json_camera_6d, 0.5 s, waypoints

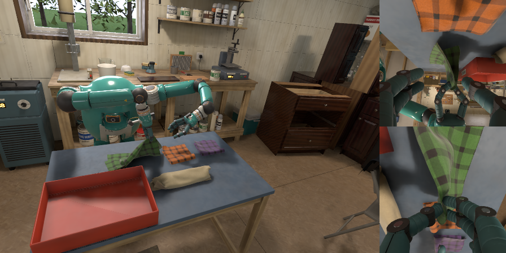R -196 60 1047, 11 83 54, -43 -45 78, 0, tips 0 -7 143, 12 8 145, -12 8 145. L -87 32 1129, -81 58 -9, 42 46 -78, 57, tips 0 38 146, 12 -37 146, -12 -37 147. Base. Camera 689, 11 -88 -46
{"right": {"position": [-0.196, 0.060, 1.047], "rotation": [-0.897, 0.316, -0.309, -0.429, -0.453, 0.782], "gripper": 0.000, "thumb": [0.000, -0.007, 0.143], "index": [0.012, 0.008, 0.145], "middle": [-0.012, 0.008, 0.145]}, "left": {"position": [-0.087, 0.032, 1.129], "rotation": [0.414, 0.670, 0.616, 0.416, 0.463, -0.783], "gripper": 0.057, "thumb": [0.000, 0.038, 0.146], "index": [0.012, -0.037, 0.146], "middle": [-0.012, -0.037, 0.147]}, "base": [0.000, 0.000, 0.000]}

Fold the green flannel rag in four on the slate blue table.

{"right": {"position": [-0.197, 0.022, 1.044], "rotation": [-0.880, 0.410, -0.241, -0.427, -0.459, 0.779], "gripper": 0.000, "thumb": [0.000, 0.009, 0.134], "index": [0.012, -0.006, 0.138], "middle": [-0.012, -0.005, 0.139]}, "left": {"position": [-0.094, 0.041, 1.124], "rotation": [0.404, 0.681, 0.611, 0.416, 0.458, -0.786], "gripper": 0.058, "thumb": [0.000, 0.038, 0.146], "index": [0.012, -0.036, 0.146], "middle": [-0.012, -0.036, 0.147]}, "base": [0.000, 0.000, 0.000]}
